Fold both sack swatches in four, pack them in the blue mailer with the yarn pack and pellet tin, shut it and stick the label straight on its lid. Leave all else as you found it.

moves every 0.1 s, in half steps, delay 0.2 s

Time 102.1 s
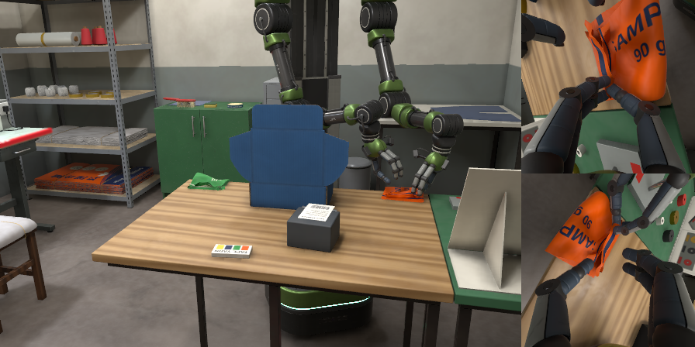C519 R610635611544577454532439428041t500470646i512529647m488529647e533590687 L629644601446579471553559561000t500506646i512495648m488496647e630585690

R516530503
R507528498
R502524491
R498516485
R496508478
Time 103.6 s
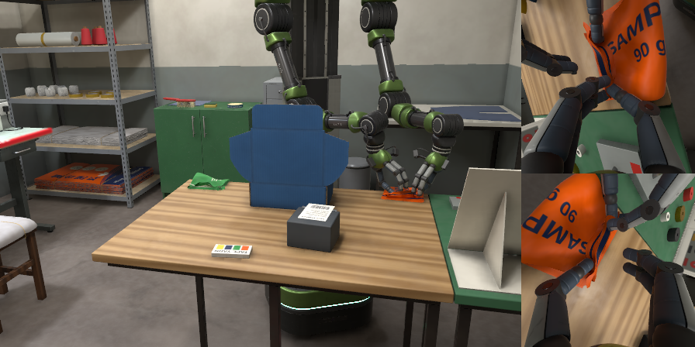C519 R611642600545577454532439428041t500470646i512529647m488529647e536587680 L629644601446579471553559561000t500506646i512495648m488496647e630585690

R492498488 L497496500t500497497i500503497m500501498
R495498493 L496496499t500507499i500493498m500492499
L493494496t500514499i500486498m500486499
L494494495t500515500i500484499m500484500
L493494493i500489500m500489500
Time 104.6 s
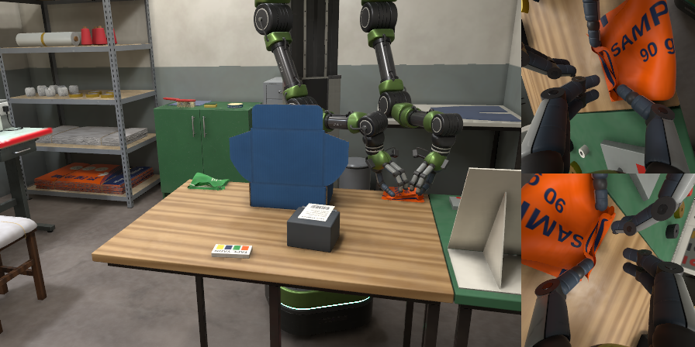C519 R610641597545577454532438428041t500470646i512529647m488529647e537586678 L628643599446579471553559562024t500521645i512480646m488480646e630584688

R497492500 L492494482
R497486500 L494490483
R497476500 L495482487
R499468501 L495470493
R499460504 L497460500
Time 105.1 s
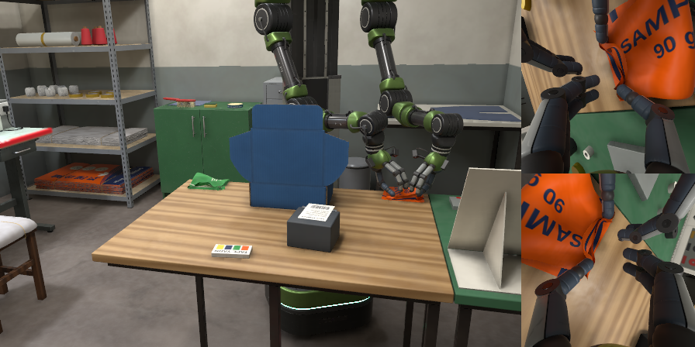C519 R610640597545577454532438428041t500470646i512529647m488529647e537586678 L627642595446579471553559561024t500521645i512480646m488480646e630582685

R500456506 L500452506
R499464507 L499462507
R500478506 L500476506
hold
hold
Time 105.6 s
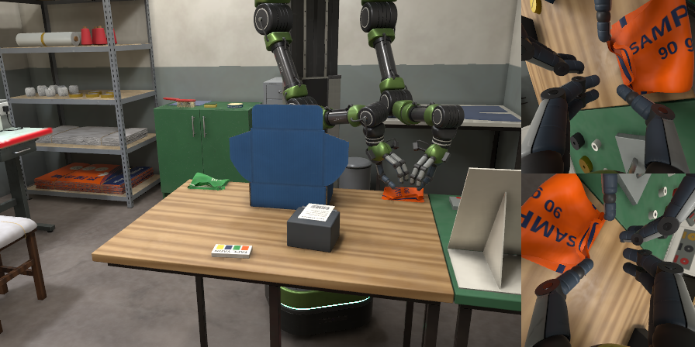C519 R610633598544577454532438428041t500470646i512529647m488529647e537586678 L627635595446579471553559561024t500521645i512480646m488480646e629582685

hold
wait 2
R506494514497500497500t500496500i500504500m500504500 L513490512499500501500t500505500i500495500m500495500
R517490529494502495500t500495500i500505500m500505500 L529484521496498502500t500514500i500486500m500487500
R529486548491502492500 L551478539490496505500m500487500
R538482565488502492500 L569478555485494505500
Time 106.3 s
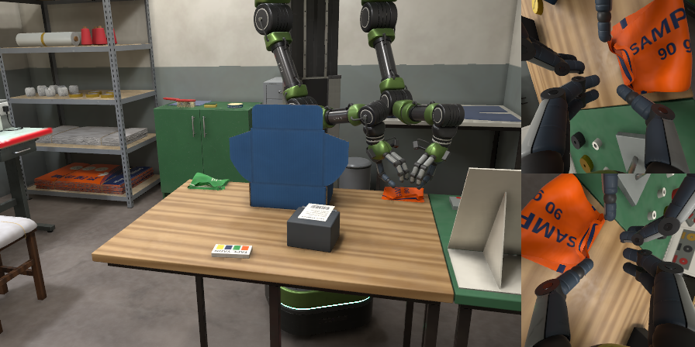C519 R610633598545577454532438428042t500469646i512529647m488529647e537586679 L627635595446579471553559561025t500522645i512479646m488479646e630582685

R548482584485500489500 L586486575480490507500t500504500
R556482596484500488500 L594494590473486508500
R562490605485498487500 L596510603469482510500
R566496609485496487500 L593524609468480511500
R569510609487494488500 L590536612468476511500
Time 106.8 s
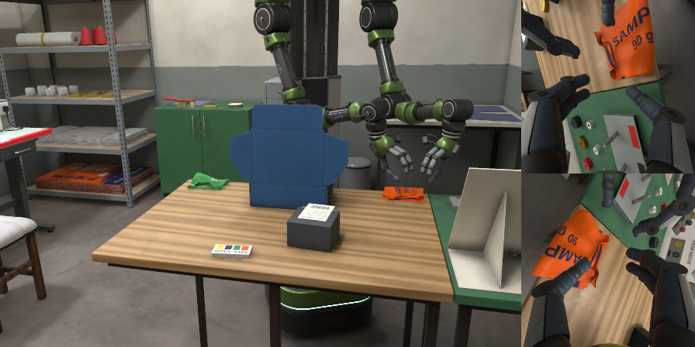C519 R619630612549569447527430433051t500465646i512534647m488533647e534590690 L642632607445572459546568557051t500535645i512466646m488466646e633589703

R572522606487492491500 L587542612469474510500
R573536601487490496500 L587542612472472507500
R575544596486488498500 L587540612476470505500
R577554591483488501500 L587538612480470504500
R576558588482488502500 L586536613483470504500
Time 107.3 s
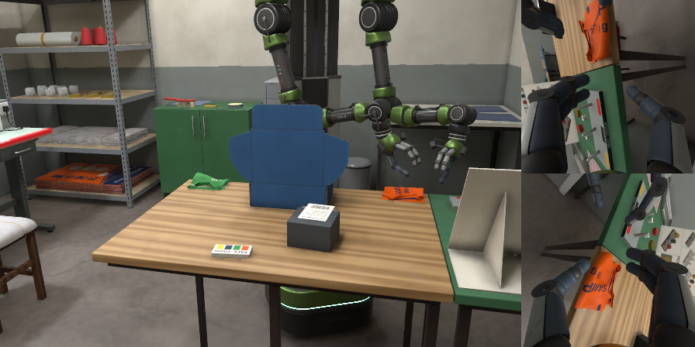C519 R632632630554562443525424440051t500465646i512534647m488533647e532592697 L658637626447559439534581548052t500535645i512466646m488466646e629594720

R576558586479488502500 L582534615487470502500
R575554581476488503500 L576530615490472502500
R567546575475488501500 L567526607492474500500
R561536566476490500500 L554522595494478500500
R548526554480492501500 L540518577497482500500
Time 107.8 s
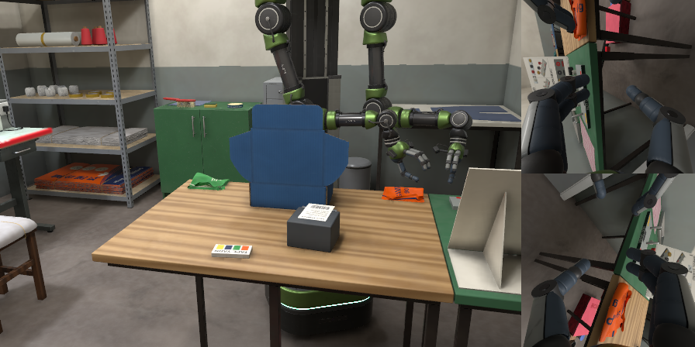C519 R647643646558555440530417453051t500465646i512534647m488533647e538591700 L675644647460550423522587545052t500535645i512466646m488466646e623595730

R537518539484494499500 L530514559497486500500
R522510526 L517508537
L508504521
R503500506497498500500
hold
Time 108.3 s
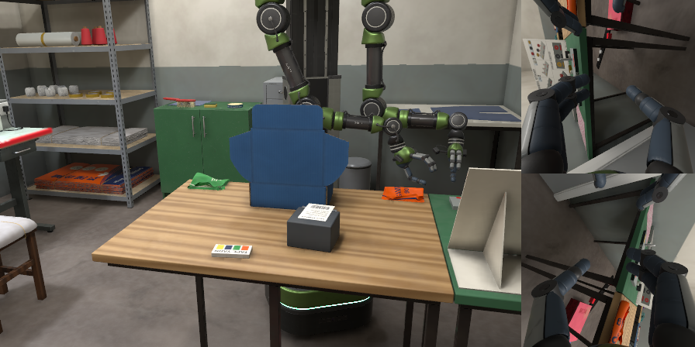C519 R657648656561547436532412466051t500465646i512534647m488533647e546588703 L684648662469547417516588544052t500535645i512466646m488466646e619595733

hold
hold
R497498503 L499496501
R497488503e500490500 L499488501e501490499
R497472503e500474500 L499470501e501474499
R499452501e500456500 L497452500e501458499
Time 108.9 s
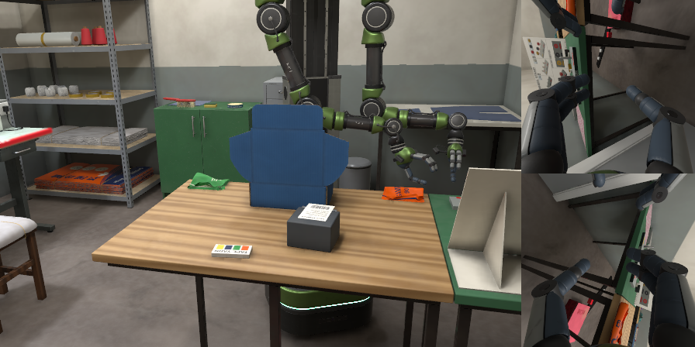C519 R657648657561547436533412467051t500465646i512534647m488533647e546588703 L685648662469547417516588544052t500535645i512466646m488466646e619595733

R499440501e500446500 L497438500e500446500
R499436501e500442500 L497438500e500442500
R497446500e501442499 L499446501e503444500
R497464500e503458500 L499464501e503460500
hold
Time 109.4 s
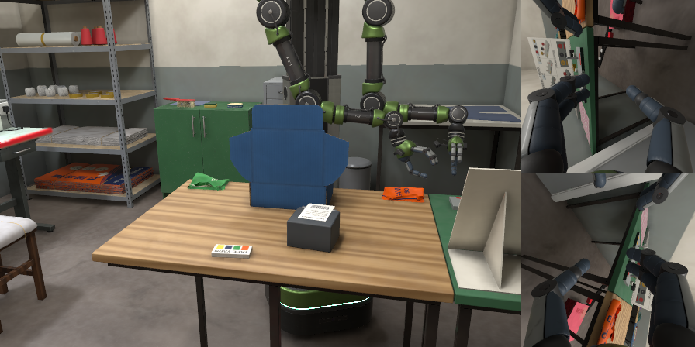C519 R657639657561547436533412467051t500465646i512534647m488533647e546579703 L685639662469547417516588544052t500535645i512466646m488466646e619586733

hold
hold
hold
B499500497
B497500487
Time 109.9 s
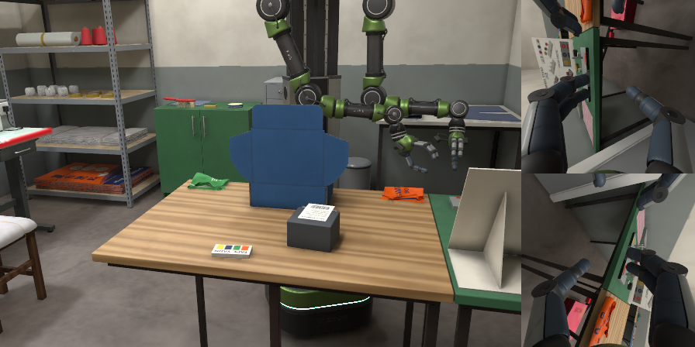C519 R657636657561547436533412467051t500465646i512534647m488533647e546576703 L685636662469547417516588544052t500535645i512466646m488466646e619583733

B493501471
R497498503 B490501455
B487502442
L497498503 B485502432
B483502426
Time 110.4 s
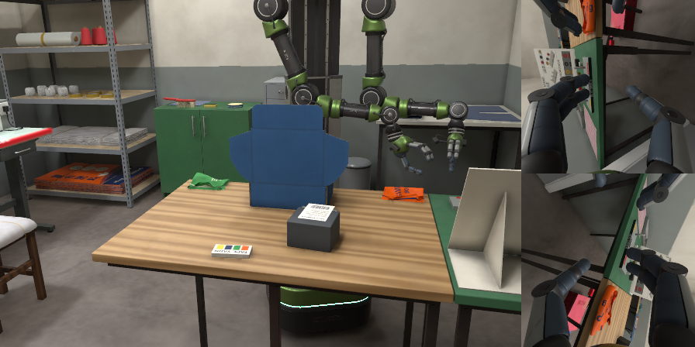C519 R647636650553547430529412463051t500465646i512534647m488533647e541576709 L675636652460547421521588542052t500535645i512466646m488466646e618583730

B483502425
B483502428
B485502435
B487502445
B491501459
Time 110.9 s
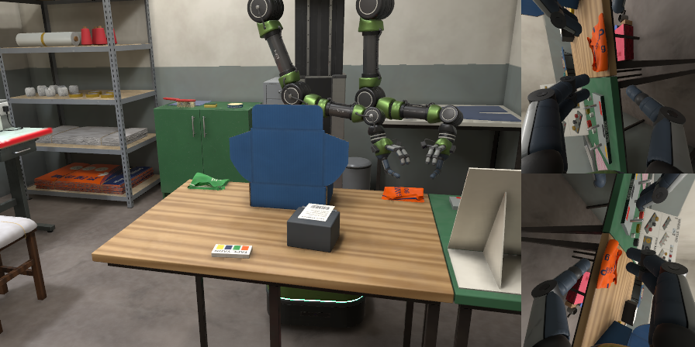C519 R621636640534547418519412457051t500465646i512534647m488533647e534576724 L648636635441547434531588535052t500535645i512466646m488466646e613583724

B495501475
hold
hold
hold
hold
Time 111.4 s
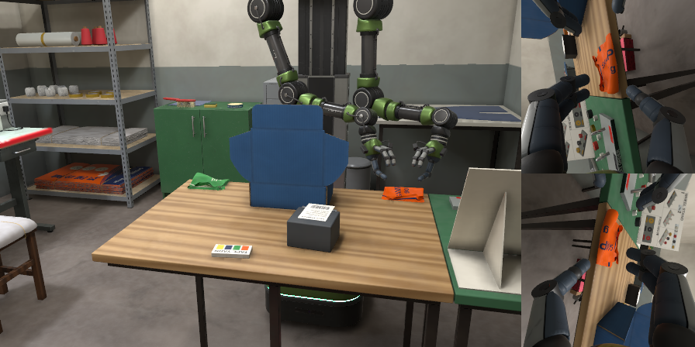C519 R612636638527547416515412456051t500465646i512534647m488533647e532576728 L640636631436547439534588532052t500535645i512466646m488466646e611583723

hold
R494504489503500500500t500498500i500502500m500503500 L497504489503500497500t500503500i500497500m500497500
R489512474509500502500t500495500i500505500m500506500 L493512472505500494500t500505500i500495500m500495500
R482524451514500505500t500495500i500505500 L488526451509500490500
R477538439519502506500 L484538437513500485500
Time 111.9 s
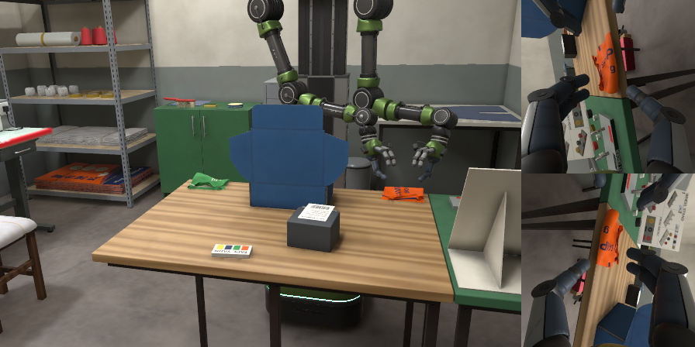C519 R612636637527547416515412455052t500465646i512534647m488534647e532576728 L639636630437548439534588533054t500536645i512465646m488465646e611583723

R476552432524502506500 L484552431517500481500
R476562435529502507500 L484562431520500478500
R479566449524502506500 L486566447516500482500
R484564464517500505500 L488566462511500488500
R489556482 L493556480
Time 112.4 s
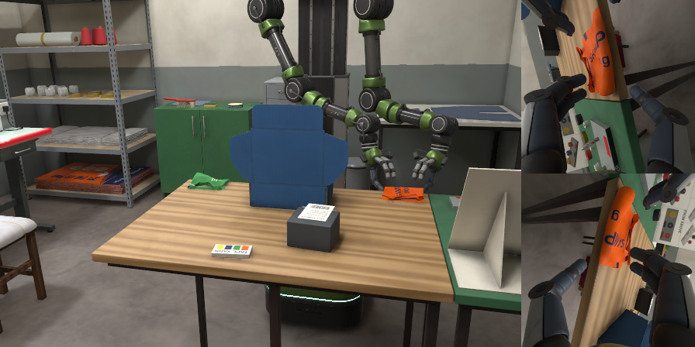C519 R608647625524561425518421442061t500460646i512538647m488539646e540568714 L637647617443561445544579542061t500540645i512462646m488462646e617582713

R494542492 L497542492503500497500
R496526499 L499526499
hold
hold
hold
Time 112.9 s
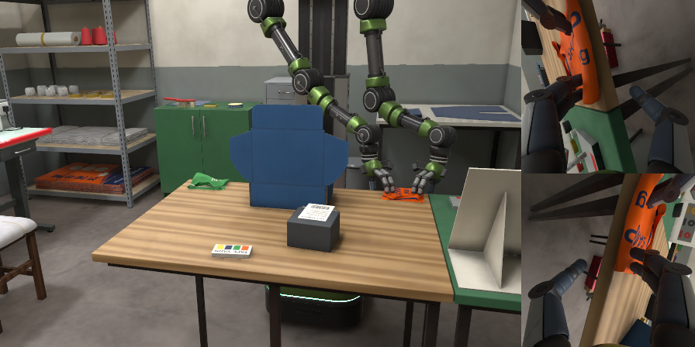C519 R607655622524564427519423439061t500460646i512539647m488539646e546562706 L636655614444564447546577544061t500540645i512461646m488462646e619582709

Rm500499500 Lm500500501
hold
Rm500499500
R499498507t500504500i500497500m500497500 L497498506t500496500i500503500m500503500
R502496513t500503500 L499496510t500497500
R504496517 L499496516t500497500
R505494518t500506499i500493500m500493500 L501494517t500493499i500506499m500506499
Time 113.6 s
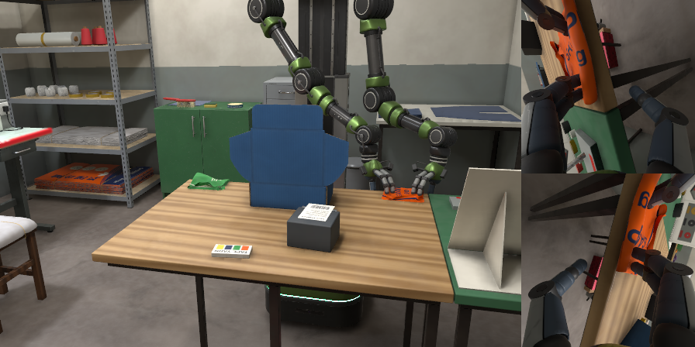C519 R607656622524564427519423439061t500462646i512540646m488540646e546561705 L636656615444564447546577544060t500538645i512461646m488460647e619582709

R505494518t500502500i500495500m500495500 L501494520t500499500i500501500m500501500
R505494518t500503500i500495500m500495500 L502494518t500496500i500504500m500504500
R504494520t500500501i500499500m500499500 L502494518t500499501
R505494518t500504500i500497500m500497500 L501494517t500497500i500505500m500505500
R505494518t500503500i500497500m500497500 L499494518t500498500i500505500m500505500
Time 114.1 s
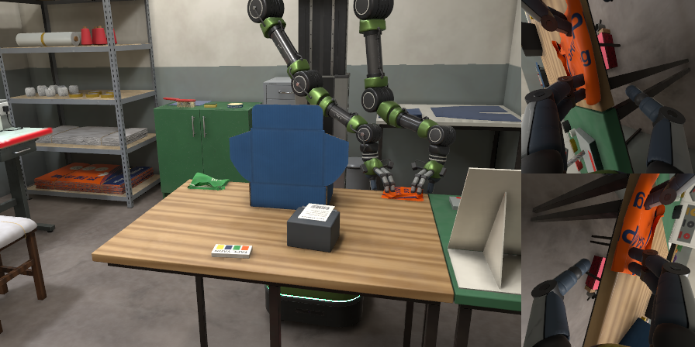C519 R608655625523564427519423439053t500466646i512536647m488536647e545564709 L637655618444564447546577544052t500533645i512464646m488464647e618582712

R505492515t500506500i500495500m500495500 L499492518t500495500m500505500
R503488511491500498500t500504500i500495500m500495500 L499488513493500505500i500505500m500505500
R503484506483500495500t500505500i500491500m500491500 L498486509486500512500t500495500i500505500m500505500
R503482503476500491500t500504500i500495500m500495500 L496484504482500516500t500496500i500505500m500505500
R503482500473500491500t500505500i500495500m500495500 L494482503481500521500t500495500i500505500m500505500
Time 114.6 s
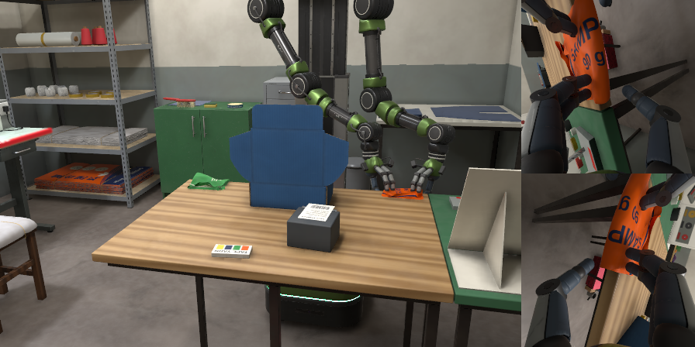C519 R609653628524562425519422441041t500472646i512530647m488531647e543567713 L637653621443562446545579543041t500528645i512470646m488470647e617582714

R504484501471500490500t500505500i500495500m500495500 L494484503481500521500t500495500i500505500m500505500
R504488501471500490500t500505500i500495500m500495500 L493488502480500522500t500495500i500508500m500509500
R504492501471500490500t500505500i500495500m500495500 L496494502478500521500t500495500i500504500m500505500
R501496501473500491500t500504500i500495500m500495500 L496496502480500519500t500496500i500504500m500505500
Ri500495500m500495500 L497496503485500513500i500504500m500504500
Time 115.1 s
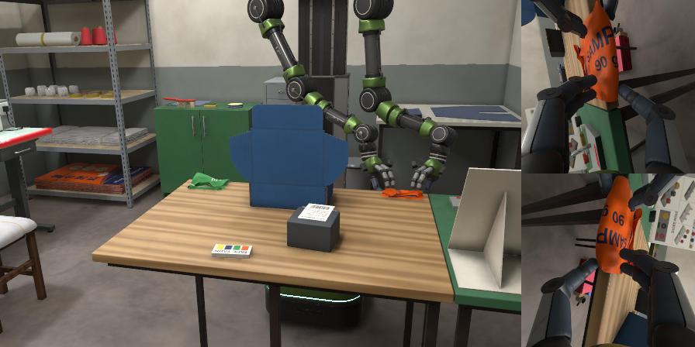C519 R610651627527548416514412455028t500478646i512524647m488524647e540570717 L636651621436548440534588533027t500522645i512478646m488478647e617582715

R500498503487500496500t500502499i500498499m500498499 L497496503492500509500t500498499i500502499m500503499
Rt500507498i500496499m500496499 L499498501496500504500t500499500i500502500m500503500
Rt500502500i500499500m500498500 L499498501t500497499m500502499
Rt500505499i500496499m500496499 Lt500494498i500504499m500505499
Rt500503501i500496500m500496500 Lt500496500i500504500m500504500
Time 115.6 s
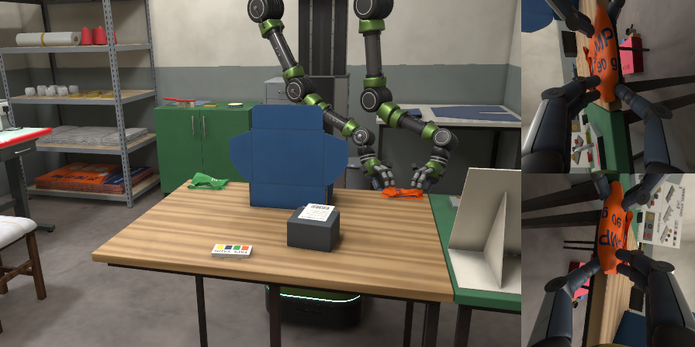C519 R610650627528537412511407465015t500485644i512518646m488518646e539571719 L635650620433538436527593526018t500518645i512481646m488483646e618582715

Rm500496500 Lt500498501
Rt500503501i500497501m500497501 Lt500499502i500503501m500503501
Rt500504501i500496501m500496501 Lt500497501i500503501m500504501
Rt500505500m500496500 Lt500496500i500504500m500504500
Rt500505500i500495500m500495500 Lt500495500i500505500m500505500
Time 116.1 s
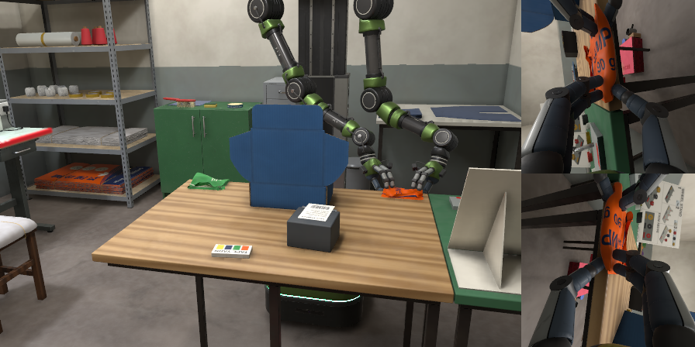C519 R610650627528537411511407465008t500489645i512514646m488514647e539571719 L635650620433537436527593526010t500514645i512485646m488487647e618582715

Rt500506500i500494500m500494500 Lt500495500i500505500m500506500
Rt500505500i500494500 Lt500495500i500505500
Rt500506499i500493499m500494499 Lt500495500i500505500m500506500
Rt500503499i500492499m500492499 Lt500494500i500506500m500507499
Ri500491498m500496498 Lt500497499i500507499m500508498
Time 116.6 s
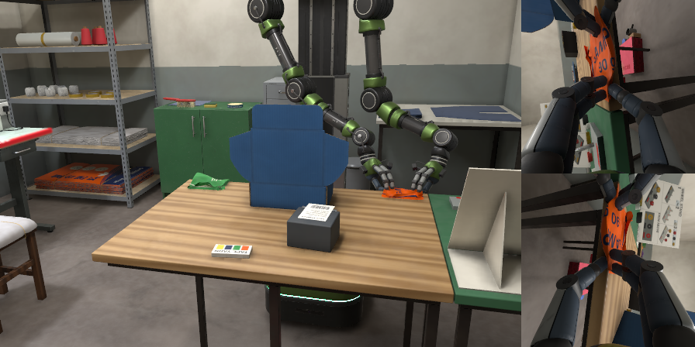C519 R610650627528537411511407465000t500493647i512510648m488510648e539571719 L635650620433537436527593526000t500508646i512491647m488492648e618582715

Rt500509496i500493497m500493497 Lt500498498i500508499m500504498
Rt500515493i500490495m500489495 Lt500493497i500505498m500506497
Rt500519491i500487494m500486494 Lt500488495i500507496m500510496
Ri500487494 Lt500483493i500510495m500513495
Lt500481491i500513493m500515493
R499496501 L499496501i500513494
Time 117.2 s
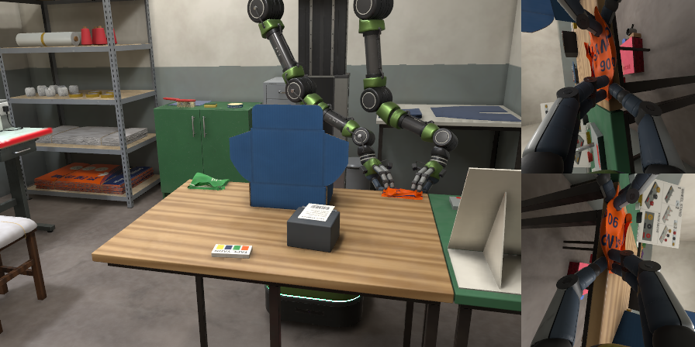C519 R610650627528537411511407465000t500493647i512508648m488510648e539571719 L635650620433537436527593526000t500509647i512492648m488492648e618582715

R497482497503500500500 L497480497501500499500
R495462493504500501500 L495460493503500497500
R494432483506500503500 L494432483504500496500
R492408479507500501500 L492408479505500494500
R492384473509500502500t500514494i500489496m500489496 L492384473507500493500
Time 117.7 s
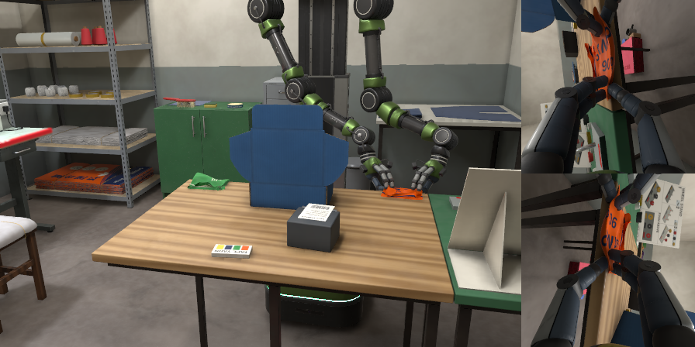C519 R610648626528538412512407464000t500493647i512508648m488509648e538572720 L635648620433538436527592526000t500508647i512492647m488492648e617582715

R490370472510500504500i500489495 L489368471507500493500
R484358470509500502500 L483360471507500493500
R475356471507500501500t500515493m500488495 L475358471
R455362475503500500500t500516492i500487494 L455362475
R434370480496500499500t500517491i500486494m500486494 L434370480497502503500
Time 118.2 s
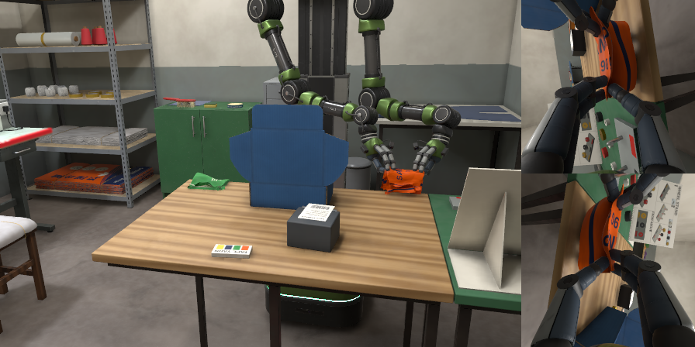C519 R609628621527544414513410458000t500493647i512508648m488509648e534573721 L634628615435544438532590531000t500508647i512492647m488492648e616583716

R414384484493500499500 L414382484495502506500
R397396485490502499500 L399396486492502509500
R380426486491502498500 L380426486
R366454487 L366454487
R356480486 L356480486497500503500
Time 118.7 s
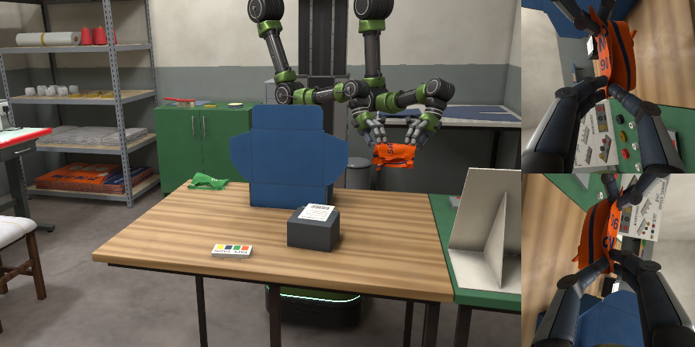C519 R597604617528543414513410459000t500494647i512508648m488509648e527576723 L622604610435543438531590530000t500508647i512492647m488492648e615583715

R352494484 L352492487
R351500486 L352498487
R351502486 L351500489
R351502486 L351502489
R351502486 L349502487
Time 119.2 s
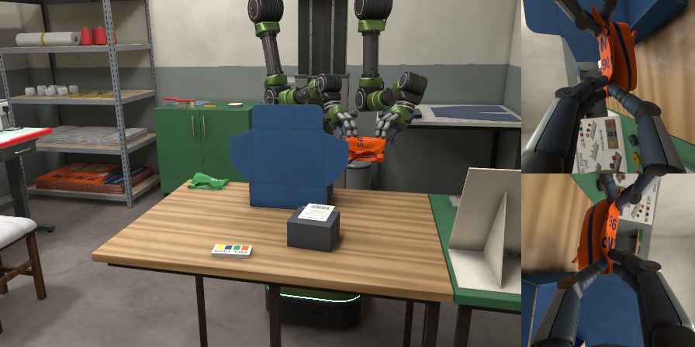C519 R567598613528541413512409461000t500494647i512508648m488509648e514580730 L592598607434541437530591528000t500508647i512492647m488492648e612583719

R351502486 L351502486
R351502486 L351500486
R352502487 L352502487
R356500486 L356500488
R368500488 L366502489
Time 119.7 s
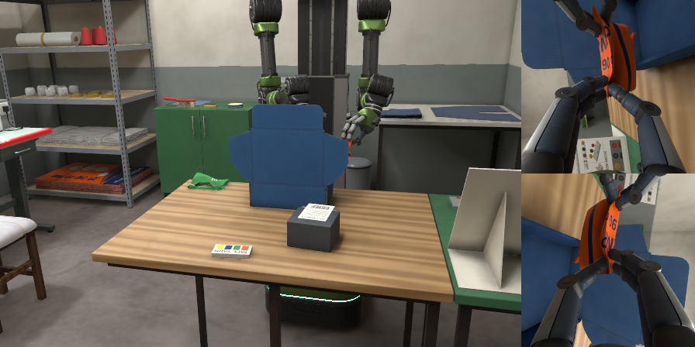C519 R542599610528541413512409461000t500494647i512508648m488509648e508581733 L567599604434541437529591528000t500508647i512492647m488492648e611583716

R382500490 L383500491
R406502493 L406500493
R429500495 L430500496500500500500
R456500498 L457498496
L479498500
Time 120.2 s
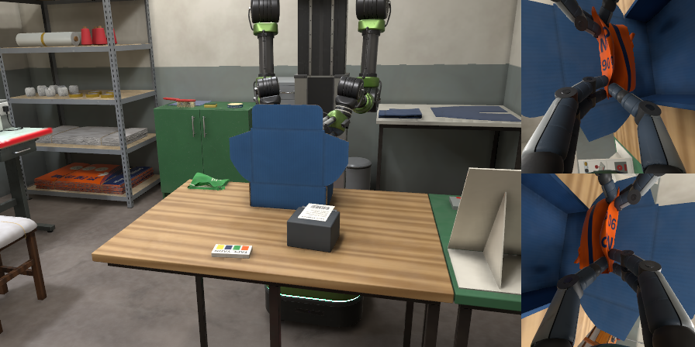C519 R517599608528540413512409461000t500494647i512508648m488509648e504582733 L542600601434541437529591528000t500508647i512492647m488492648e606582709

hold
hold
hold
hold
hold
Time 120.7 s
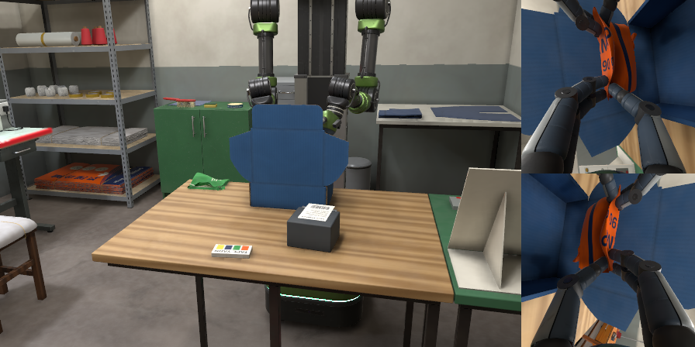C519 R511600607528540413512409461000t500494647i512508648m488509648e503581733 L536599601434541437529591528000t500508647i512492647m488492648e604581707

hold
R501498501500498500500
R500504494501498501500 L498504496501500499500
R496514483507498504500 L496514483505500494500
R491532468514500505500 L491530468509500490500
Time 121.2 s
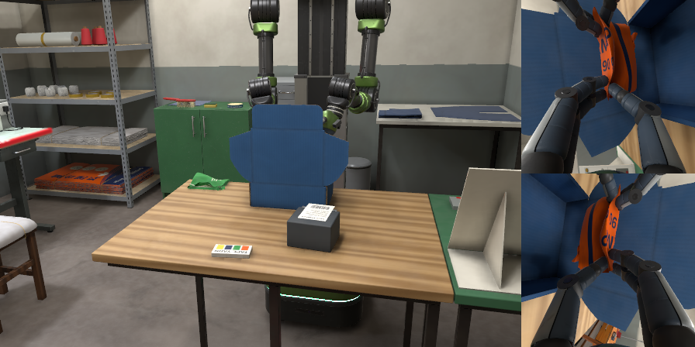C519 R511600607528541413512409461000t500494647i512508648m488509648e503581732 L536599601434541437530591528000t500508647i512492647m488492648e604581707

R489548452522500506500 L486548453515500484500
R486564447529498507500 L486564447520502481500
R488576451534494507500 L488576451526506478500
R490584464537492507500 L491584462531508477500
R493590478541488505500 L496590478534512477500
